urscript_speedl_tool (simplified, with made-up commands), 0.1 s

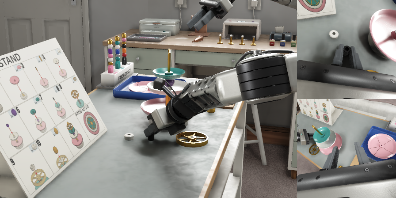R 148 214 1492, -71 64 -29, -37 0 93, 42. L 8 456 1179, -50 64 58, 75 0 66, 17. Base. Camera 484, 0 30 96, 100 0 0

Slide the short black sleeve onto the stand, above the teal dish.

right: speedl(in_tool([0.000, 0.000, 0.000, 0.00, 0.00, 0.00]), a=5)
right: rq_move(158)
left: speedl(in_tool([0.089, 0.005, -0.065, 0.00, 0.00, 0.00]), a=5)
left: rq_move(237)
set_base([0.000, 0.000, 0.00])
